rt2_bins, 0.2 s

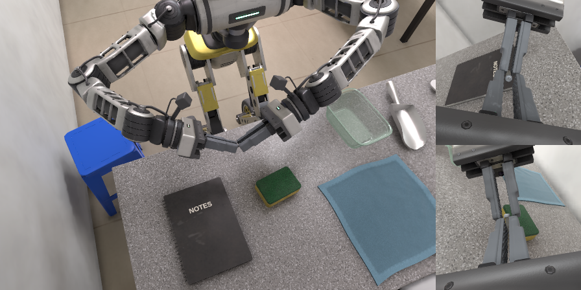R 509 -207 114, 39 86 -33, 81 -15 57, 5. L 513 -177 115, 11 -91 -39, -81 14 -57, 13. Camera 807 -338 691, -47 16 -87, 34 94 -2

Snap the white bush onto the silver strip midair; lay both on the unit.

0 128 128 128 128 128 128 255 128 133 130 128 128 128 203
